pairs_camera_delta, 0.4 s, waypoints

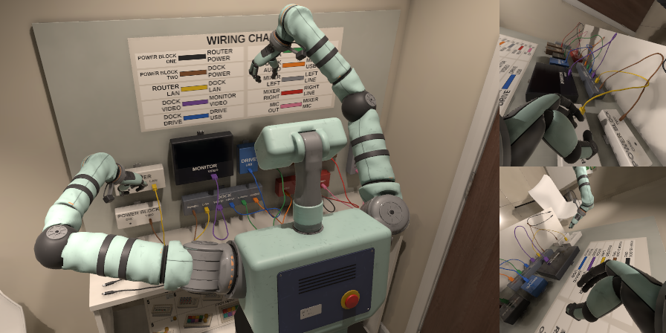R 50 -274 1127, 12 49 86, -98 19 3, 31, tips 13 17 105, 17 61 105, 4 61 105. L -380 83 1186, -29 56 78, -82 28 -51, 10, tips 15 -23 90, 15 -56 92, 5 -36 62. Base. Camera 921, 1 -88 -48

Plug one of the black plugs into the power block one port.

R: position x=+0 y=+0 z=-2 rotation rx=+0.0 ry=+0.0 rz=+0.1 thumb thumb_x=+0 thumb_y=-1 thumb_z=-1 index index_x=+0 index_y=+0 index_z=+0 | L: position x=-16 y=+42 z=-6 rotation rx=-1.4 ry=-10.2 rz=-8.1 grip=-2 thumb thumb_x=+0 thumb_y=-1 thumb_z=+0 index index_x=+0 index_y=+2 index_z=-1 middle middle_x=+0 middle_y=+0 middle_z=+0 | base forward=+0 left=+0 turn_left=+0.0
